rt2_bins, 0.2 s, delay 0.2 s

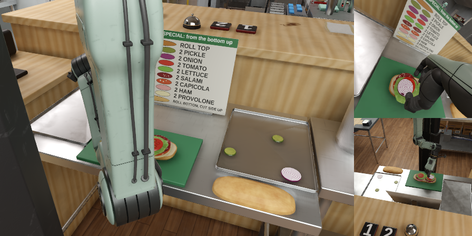R 302 330 97, -5 0 -100, 99 13 -5, 37, tips 20 17 137, 20 94 138, 8 53 89, -13 49 79. Base. Camera -118 -299 609, 61 58 -54, 70 -71 4

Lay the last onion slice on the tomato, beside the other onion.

0 144 106 129 128 125 120 174 128 128 128 128 128 128 128 128 128 128 128 128 128 128 128
